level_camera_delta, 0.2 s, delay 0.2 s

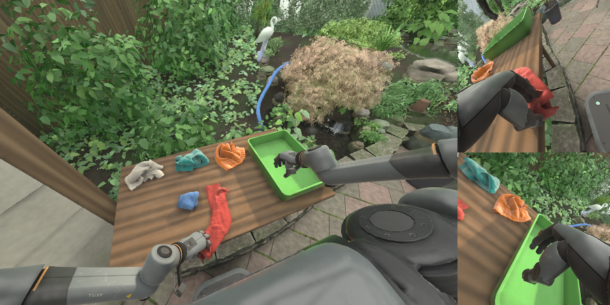R 246 572 421, 0 100 0, -33 0 94, 45, tips 16 16 124, 26 77 125, 6 78 125, -15 78 121. L -115 725 129, -1 100 0, -70 -1 -71, 35, tips 17 -22 124, 26 -74 125, 6 -74 124, -15 -72 121. Base. Camera 746, 0 73 68, 100 0 0

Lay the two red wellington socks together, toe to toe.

R500500500500500500501t500500500i500500500m500500500r500500500 L503499504493503507489t500495500i500507500m500506500r500505500 B500500500
